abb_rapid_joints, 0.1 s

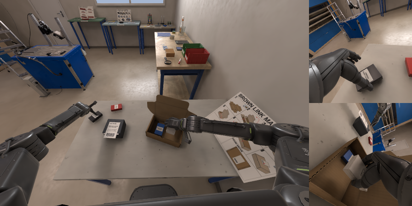R joints 55 56 -91 116 31 -36 10, 454 -142 106, 31 -14 -94, 42 91 0, 49, tips 13 11 105, 17 72 105, 4 72 105, -11 73 102, -23 69 92. L joints 54 44 -73 54 35 -40 88, 650 430 73, 23 -16 -96, -65 -76 -3, 78, tips 13 6 105, 18 -85 105, 4 -85 105, -11 -85 103, -23 -85 87. Torso joints 830. Base. Camera 133 -5 699, 67 -5 -74, -7 -100 0
T_ROB_R: MoveAbsJ [55.4,56.2,-91.3,116.2,31.1,-36.5,9.8], vmax, fine, tool0;
T_ROB_R: g_MoveTo 48.7;
T_ROB_R: Set_thumb [12.9,11.0,104.5];
T_ROB_R: Set_index [17.3,72.2,105.0];
T_ROB_R: Set_middle [4.1,72.4,105.2];
T_ROB_R: Set_ring [-10.5,73.0,102.1];
T_ROB_R: Set_little [-23.0,68.7,91.8];
T_ROB_L: MoveAbsJ [53.6,44.4,-72.8,53.8,34.9,-40.0,87.8], vmax, fine, tool0;
T_ROB_L: g_MoveTo 78.5;
T_ROB_L: Set_thumb [12.6,6.1,104.6];
T_ROB_L: Set_index [18.0,-84.7,105.4];
T_ROB_L: Set_middle [3.6,-85.2,105.2];
T_ROB_L: Set_ring [-10.6,-85.2,102.5];
T_ROB_L: Set_little [-23.5,-84.9,87.5];
Set_torso [830.1];
Set_base [0.0,0.0,0.0];

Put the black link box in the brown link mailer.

T_ROB_R: MoveAbsJ [49.1,52.6,-91.1,108.3,24.6,-31.3,11.4], vmax, fine, tool0;
T_ROB_R: g_MoveTo 34.0;
T_ROB_R: Set_thumb [13.6,34.1,100.2];
T_ROB_R: Set_index [17.6,59.4,104.1];
T_ROB_R: Set_middle [3.5,64.4,104.1];
T_ROB_R: Set_ring [-9.9,69.3,102.0];
T_ROB_L: MoveAbsJ [52.6,37.7,-72.8,41.9,36.8,-36.3,84.8], vmax, fine, tool0;
T_ROB_L: g_MoveTo 72.3;
T_ROB_L: Set_thumb [12.6,3.1,105.1];
T_ROB_L: Set_index [18.0,-82.8,105.9];
T_ROB_L: Set_middle [3.6,-83.3,105.2];
T_ROB_L: Set_ring [-10.6,-84.2,102.5];
T_ROB_L: Set_little [-23.5,-83.9,88.5];
